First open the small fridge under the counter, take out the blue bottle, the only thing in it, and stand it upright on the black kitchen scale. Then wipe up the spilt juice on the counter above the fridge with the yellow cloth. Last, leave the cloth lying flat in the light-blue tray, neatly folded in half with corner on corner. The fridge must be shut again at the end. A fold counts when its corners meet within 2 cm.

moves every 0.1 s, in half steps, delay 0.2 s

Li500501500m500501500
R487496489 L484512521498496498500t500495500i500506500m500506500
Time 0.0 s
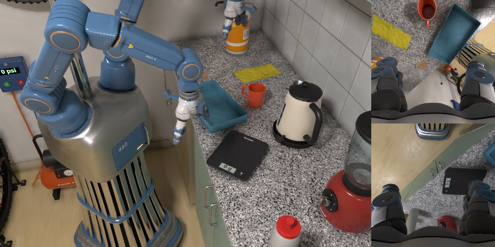C542 R496671438500600500556500583115t500428616i515570617m485570617e427582429 L541646555500600500444500417114t500572616i515429617m485429617e466574550

R468490473 L460530551497492494500t500488500i500512500m500512500
R455484464 L444538570497490490500t500488500i500512500m500512500
R451482462 L439540575497490490500t500489499i500511499m500511499
R455484460 L442544573495490490500t500490499i500511499m500511499
R457486460 L446544572495490490500t500489500i500511500m500511500
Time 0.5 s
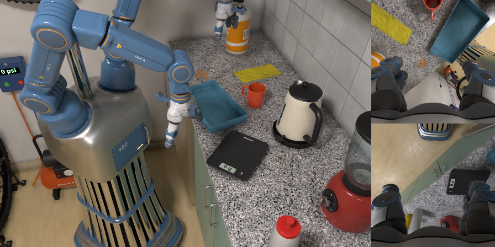C542 R487668431500600500556500583115t500428616i515570617m485570617e419578425 L531654569506600498450501414095t500560616i515442618m485442618e458571554

R457486460 L446544572497488490500t500488500i500512500m500512500
R455484460 L444542574497488490500t500488500i500512500m500512500
R453484460 L442542573495490490500t500488500i500512500m500512500
R455484460 L442542573497490490500t500488500i500511500m500511500
R457484460 L444544574497490490500t500497500i500502500m500502500
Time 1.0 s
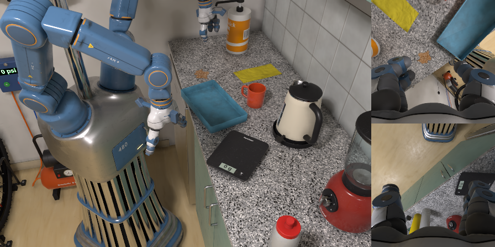C542 R475664420500600500556500583115t500428616i515570617m485570617e406574422 L516666589517598494459501409064t500545616i515458617m485458617e453571557

R457484460 L444544572497490490500t500491498i500507499m500507499
R455486460 L444544572497488490500t500497500i500503500m500503500
R455486460 L444544572497488490500t500494499i500505499m500505499
R455484460 L442546569497488490500t500500501i500501500m500501500
R455484460 L442548567497486488500
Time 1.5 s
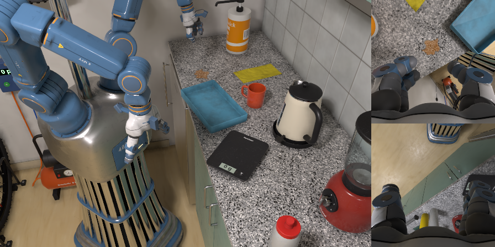C542 R462660409500600500556500583115t500428616i515570617m485570617e394571422 L500679610527596493470501405048t500536616i515465617m485465617e460576562

R455486462 L440550565499484488500
R455486462 L438550563499484488500
R455484460 L439550561499482488500
R455484460 L439552559501480488500
R457484460 L437554557501480488500
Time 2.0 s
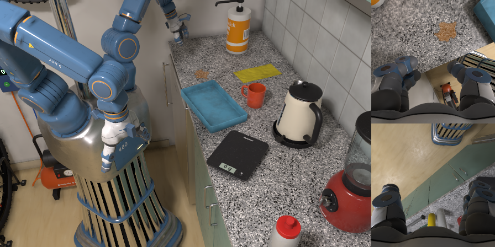C542 R450655398500600500556500583115t500428616i515570617m485570617e383570423 L484693628539592495485501401048t500536616i515465617m485465617e467588576

R457484460 L435554557501480486500
R455484460 L437554555501478486500
R455486460 L435556555501478488500
R461488465 L435556553503478486500
R470490473 L435556553503476486500
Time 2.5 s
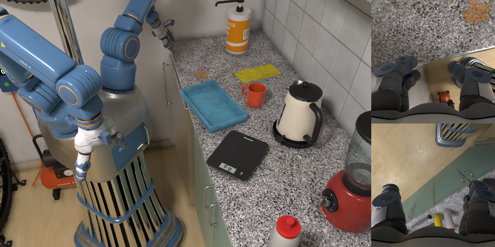C542 R437651387500600500556500583115t500428616i515570617m485570617e375569425 L466709645550587504505502400048t500536616i515465617m485465617e464606594

R483494485 L435556553501476488500
L435556553501478488500
L441560551503478488500
L450566550503480488500
R500500500 L466572545501484490500
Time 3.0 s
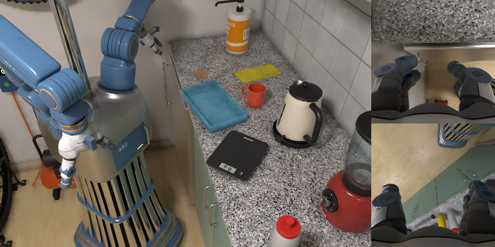C542 R433650384500600500556500583115t500428616i515570617m485570617e373569426 L449725660558580517527501404048t500536616i515465617m485465617e451627607

L487576537501490494500
L503580530500494498500
L516580523
L519568518
L517550513
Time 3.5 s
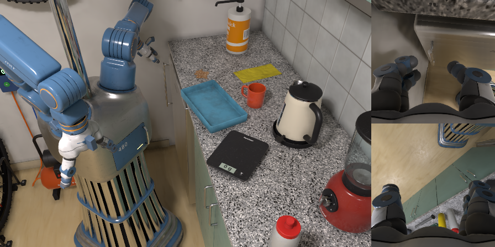C542 R433650384500600500556500583115t500428616i515570617m485570617e373569426 L445746670560577522536499407048t500536616i515465617m485465617e441650611

L511530507
hold
L502502500
hold
Lt500498499
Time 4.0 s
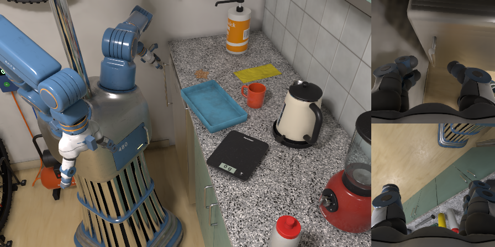C542 R433650384500600500556500583115t500428616i515570617m485570617e373569426 L448754672560577523536500407048t500536616i515465617m485465617e440657611

L510510505t500493499i500506500m500506500
L521528510t500487499i500511500m500511500
L531540513t500488500i500511500m500511500
L533542515t500496500i500504500m500504500
L527536512t500496499i500504499m500504499
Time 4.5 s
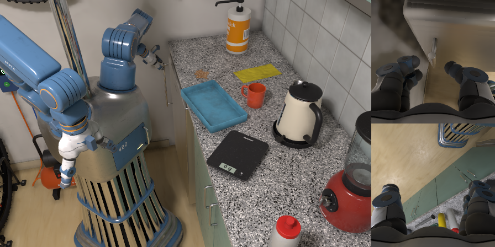C542 R433650384500600500556500583115t500428616i515570617m485570617e373569426 L452759673560577522535500407032t500527616i515472617m485472617e440664610

L519528508t500498500i500502500m500502500
L512516505t500497499i500502499m500502499
Lt500492497i500506498m500506498
Lt500499500i500502500m500502500
Lt500499500i500501500m500501500
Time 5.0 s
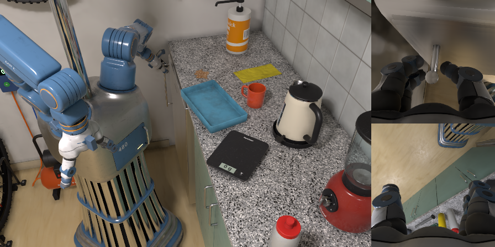C542 R433650384500600500556500583115t500428616i515570617m485570617e373569426 L457766675560577522535500407023t500522615i515476617m485476617e439672608

Lt500503502i500498501m500498501
Lt500498501i500503501m500503501
hold
Lt500496500
Lt500496500i500505500m500505500
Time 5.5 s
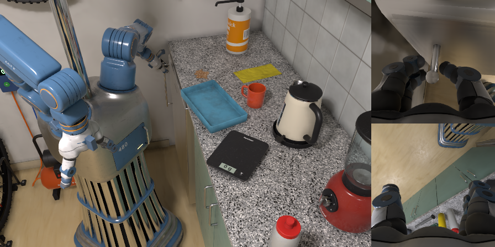C542 R433650384500600500556500583115t500428616i515570617m485570617e373569426 L457766675560577523536500407020t500521616i515478617m485478617e439672608

Lt500496500i500505500m500505500
Lt500496500i500505500m500505500
Lt500496501i500506500m500506500
Lt500496500i500507502m500507502
Lt500495500i500507502m500507502
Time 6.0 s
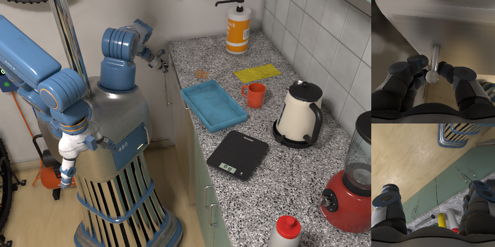C542 R433650384500600500556500583115t500428616i515570617m485570617e373569426 L457766675560577523536500407009t500516616i515484618m485484618e439672608

Lt500500499i500508501m500504501
Lm500501497
Lt500494497i500505497m500508496
Lt500488493i500509494m500513494
Lt500483489i500512491m500517491
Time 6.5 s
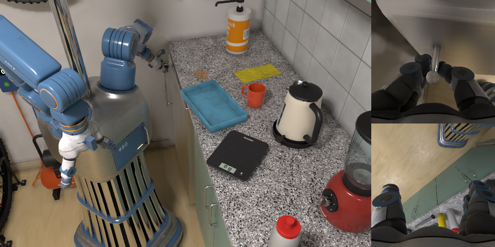C542 R433650384500600500556500583115t500428616i515570617m485570617e373569426 L457766676560577523536500407003t500515616i515492619m485486620e439672608

Lt500484489m500518490
Lt500483489i500507495m501520490
L494500498i499506497
L488500495500498500500m501521490
L478500494t500486490m500522488
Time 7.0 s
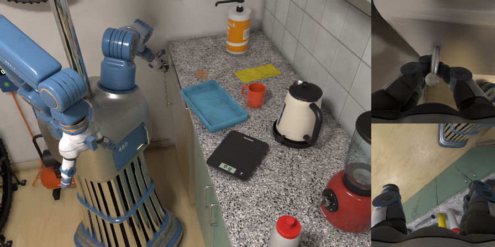C542 R433650384500600500556500583115t500428616i515570617m485570617e373569426 L457766675560577523535500406000t500510615i516500615m485487621e440672608

L471500490498496500500
L455500484498494500500
L440500477498492502500t500484489m499520489
L418500467498488504500
L411500460498488502500
